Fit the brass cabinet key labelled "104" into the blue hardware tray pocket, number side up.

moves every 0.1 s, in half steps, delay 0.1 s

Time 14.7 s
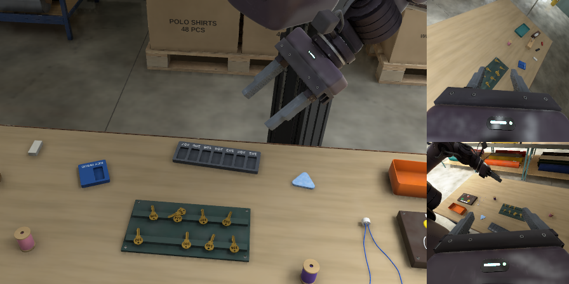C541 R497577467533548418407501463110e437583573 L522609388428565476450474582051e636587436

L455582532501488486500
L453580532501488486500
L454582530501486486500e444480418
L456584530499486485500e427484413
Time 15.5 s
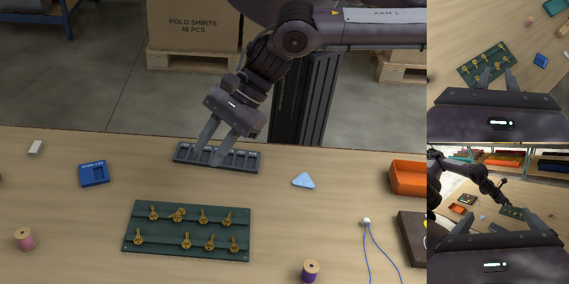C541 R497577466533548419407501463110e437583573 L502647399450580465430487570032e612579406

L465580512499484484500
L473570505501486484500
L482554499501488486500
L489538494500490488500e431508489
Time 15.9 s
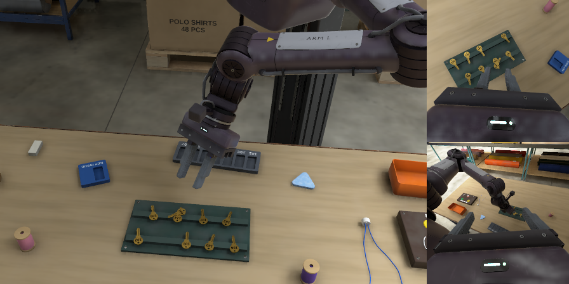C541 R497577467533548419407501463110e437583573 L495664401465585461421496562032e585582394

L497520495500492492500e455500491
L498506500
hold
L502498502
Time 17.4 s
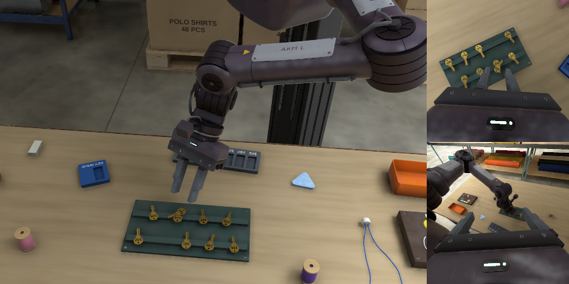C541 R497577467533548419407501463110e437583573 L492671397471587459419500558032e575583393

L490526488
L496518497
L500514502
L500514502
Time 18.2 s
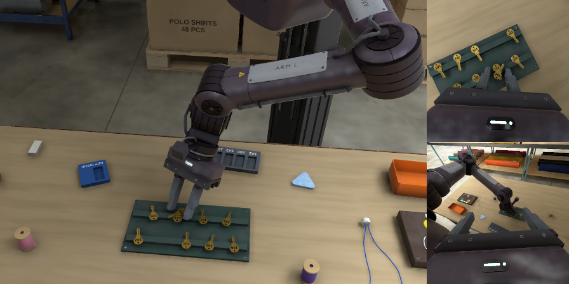C541 R497577467533548419407501463110e437583573 L490680395471587459419500558032e573586393

hold
hold
L500498502500500500483
hold
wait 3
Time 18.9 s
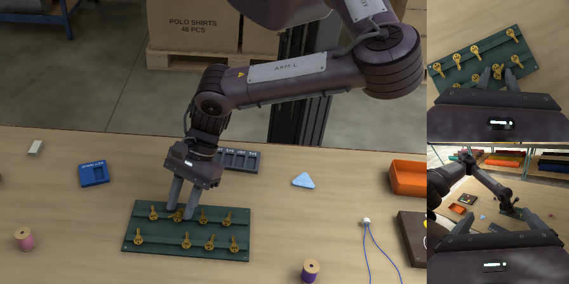C541 R497577467533548419407501463110e437583573 L490680395471587459419500558028e573586393

hold
L502498502500500502497
L502498502500500502497
L502498502500500500500
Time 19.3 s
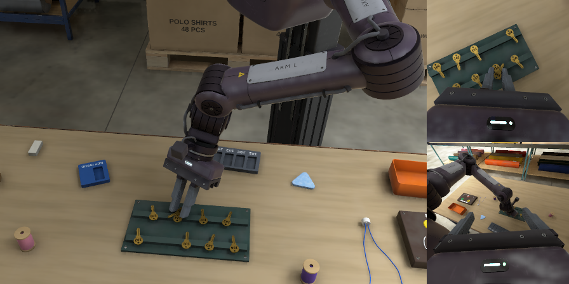C541 R497577467533548419407501463110e437583573 L490680395471587459419500558017e573586393

hold
hold
hold
hold
L502484500
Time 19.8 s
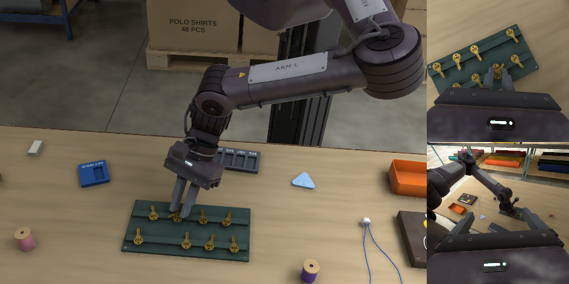C541 R497577467533548419407501463110e437583573 L490680395471587459419500558017e573586393

L502472502500502500500
L499468504500508498500
L495472505500518498500
L490474508499528496500
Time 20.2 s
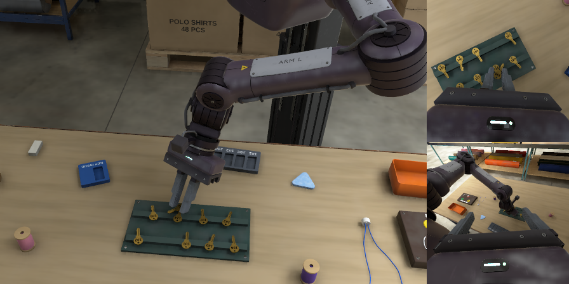C541 R497577467533548419407501463110e437583573 L490675395470587460420500560017e575585393

L488474512499534496500
L481476515501536496500
L477478516501536496500
L472480519501538496500
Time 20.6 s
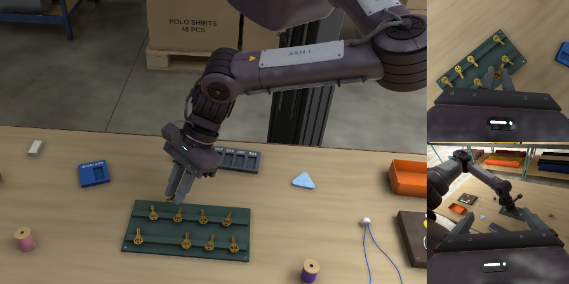C541 R497577467533548419407501463110e437583573 L487670397464588468437502578017e578583393

L470484521501538494500e482492499
L467488522499538494500e472492499
L465490524499536496500e470494498
L460492527501536496500e466496496
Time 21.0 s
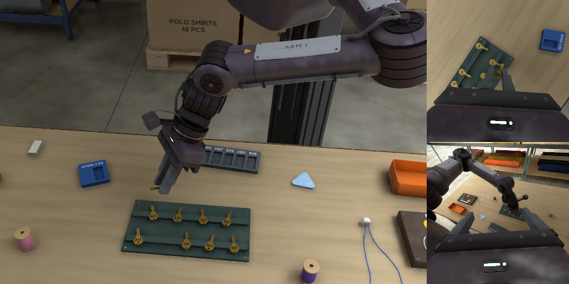C541 R497577467533548419407501463110e437583573 L480667401460589479462505592017e576581393

L460494527501538496500e462494499
L458496529501538496500e457500500
L460500529501536496500e453502503
L460502529499536496500
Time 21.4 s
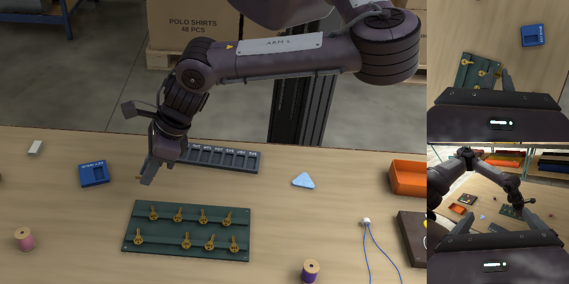C541 R497577467533548418407501463110e437583573 L471666406459591491490505599017e568580392

L456502528499538496500
L456504528501538496500
L458506529501536496500
L460508529499536496500
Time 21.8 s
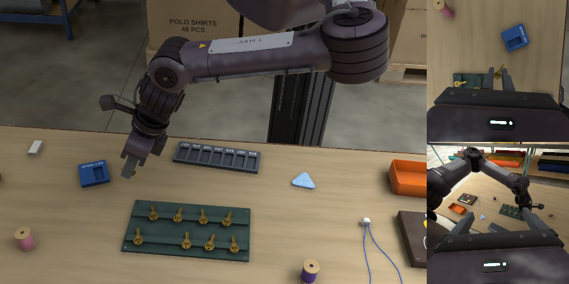C541 R497577467533548419407501463110e437583573 L461667412461592503519505598017e557580393

L460510527499536494500
L460510527501538494500
L463510525501538496500
L467512524501536496500
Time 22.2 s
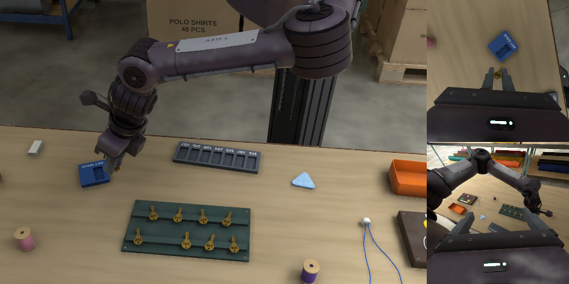C541 R497577467533548418407501463110e437583573 L452670418468594513546503589017e544580396

L469512523499536496500
L476512520498532498500
L481508515500526498500
L488506510500520498500
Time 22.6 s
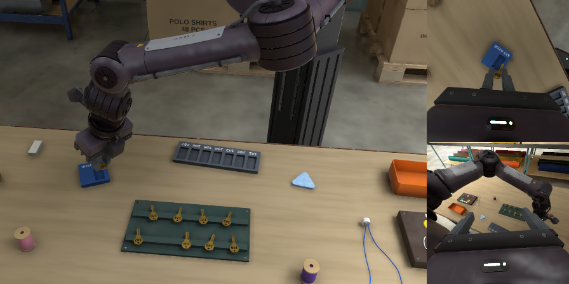C541 R497577467533548418407501463110e437583573 L445673423475595521568502573017e533580401

L493504507500514498500
L497502504
L500500502498502500500
hold
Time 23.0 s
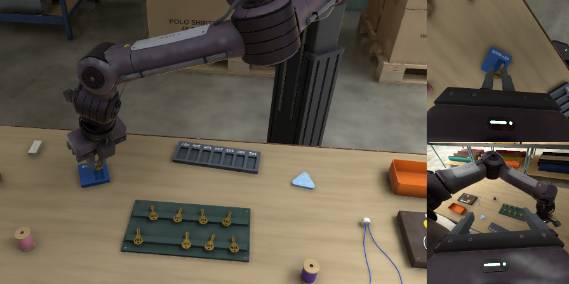C541 R497577467533548418407501463110e437583573 L443674424479595524576500566017e528580404

hold
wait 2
L504500501
hold
hold
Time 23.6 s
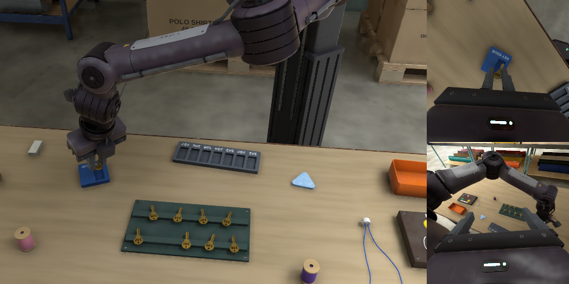C541 R497577467533548418407501463110e437583573 L443674424480595523576501565017e528580404

hold
L499512504
L495524507
L497528506
L499524504
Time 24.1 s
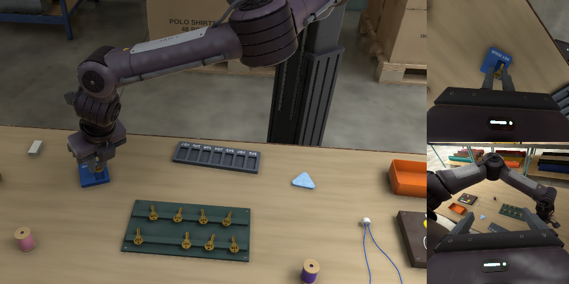C541 R497577467533548418407501463110e437583573 L442677425479595523576501565017e526582405

L502516502
L502506500
L502502500
hold
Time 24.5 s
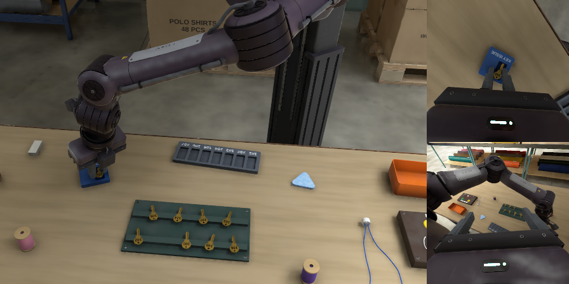C541 R497577467533548418407501463110e437583573 L442681425480595523576501565017e525584406

hold
hold
L504498503502500500509
hold
L502498500
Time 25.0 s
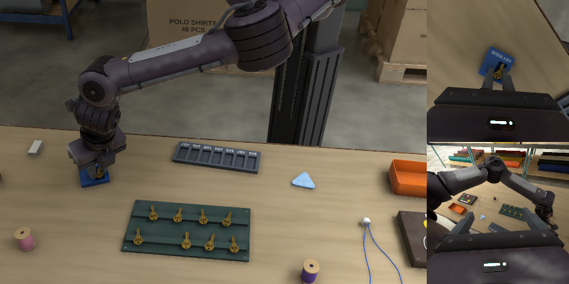C541 R497577467533548418407501463110e437583573 L442681425479595524576500565017e526584406

hold
hold
hold
L502490500
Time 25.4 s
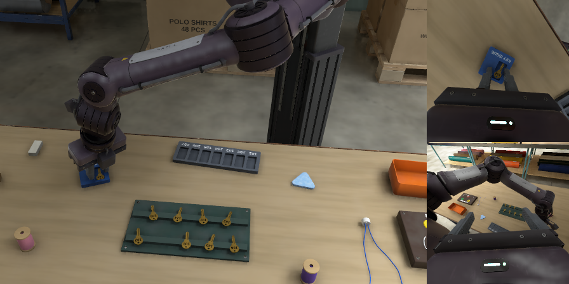C541 R497577467533548418407501463110e437583573 L442681425479595524576500565026e526584406

L504474501
L504452499500498500534
L507426495
L510410492
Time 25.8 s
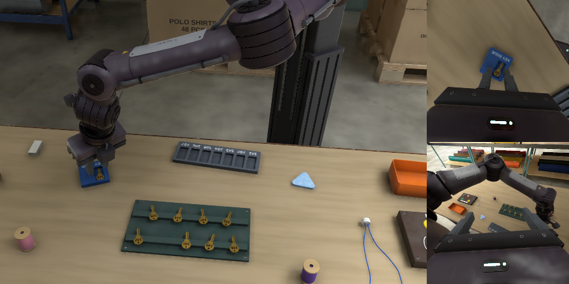C541 R497577467533548418407501463110e437583573 L442676425479595524575500566026e527582405

L512406488
L514418490
L512440492e509464498
L507462495e500478502
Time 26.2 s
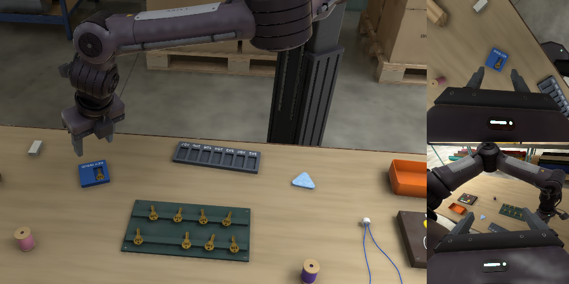C541 R497577467533548418407501463110e437583573 L444657422479595523575500566060e532572402

L504482499e495494503
Le493500505
hold
hold
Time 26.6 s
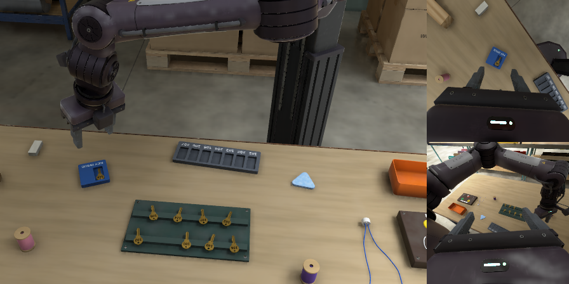C541 R497577467533548418407501463110e437583573 L445652421479595524575500566060e533569402

hold
hold
hold
hold
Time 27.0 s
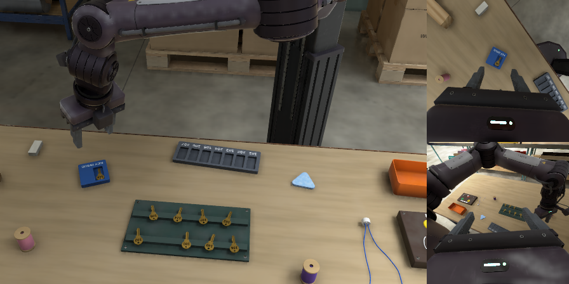C541 R497577467533548418407501463110e437583573 L445652421479595524575500566060e533569402

hold
hold
hold
hold
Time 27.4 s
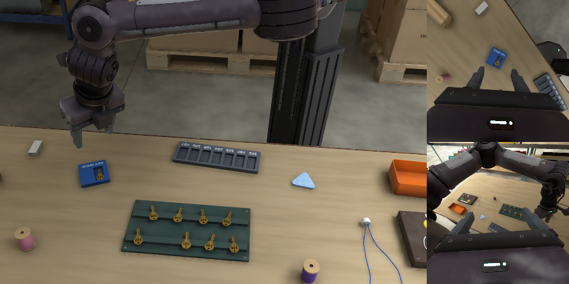C541 R497577467533548418407501463110e437583573 L445652421479595524575500566060e533569402

done
